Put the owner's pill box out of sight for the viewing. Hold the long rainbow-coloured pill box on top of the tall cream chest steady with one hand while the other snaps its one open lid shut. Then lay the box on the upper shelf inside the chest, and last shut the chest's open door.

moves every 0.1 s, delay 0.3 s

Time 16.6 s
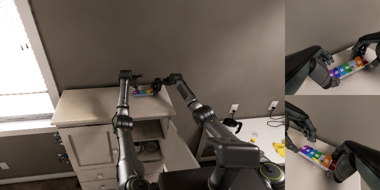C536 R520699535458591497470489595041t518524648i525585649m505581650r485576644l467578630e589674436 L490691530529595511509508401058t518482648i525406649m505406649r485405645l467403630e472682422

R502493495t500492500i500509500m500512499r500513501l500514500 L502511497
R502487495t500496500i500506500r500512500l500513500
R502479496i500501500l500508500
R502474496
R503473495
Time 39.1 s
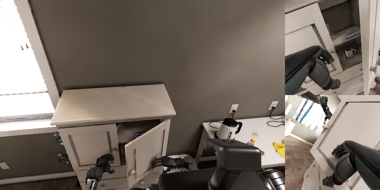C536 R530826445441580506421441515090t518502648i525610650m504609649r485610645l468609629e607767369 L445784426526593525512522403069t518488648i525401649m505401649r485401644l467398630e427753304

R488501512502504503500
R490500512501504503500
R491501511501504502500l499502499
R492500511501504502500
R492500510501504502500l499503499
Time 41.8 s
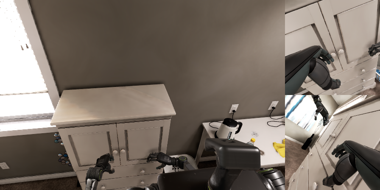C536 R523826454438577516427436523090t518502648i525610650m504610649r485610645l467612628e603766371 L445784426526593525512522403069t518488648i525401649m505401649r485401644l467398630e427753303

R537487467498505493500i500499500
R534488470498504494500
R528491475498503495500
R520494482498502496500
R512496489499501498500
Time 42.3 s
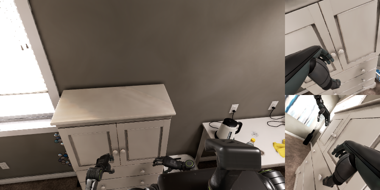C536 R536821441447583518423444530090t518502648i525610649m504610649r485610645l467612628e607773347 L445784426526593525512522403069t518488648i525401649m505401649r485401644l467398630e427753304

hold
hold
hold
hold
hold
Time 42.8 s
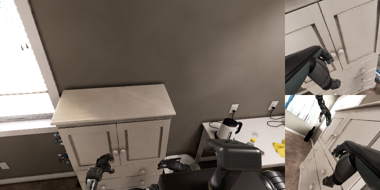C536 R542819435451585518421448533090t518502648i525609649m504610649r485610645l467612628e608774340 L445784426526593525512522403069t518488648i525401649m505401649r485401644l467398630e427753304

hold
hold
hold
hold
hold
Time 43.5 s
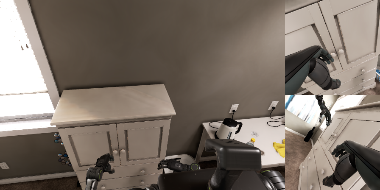C536 R543819435451585518421448533090t518502648i525609649m504610649r485610645l467612628e608774341 L445784426526593525512522403069t518488648i525401649m505401649r485401644l467398630e427753304

done
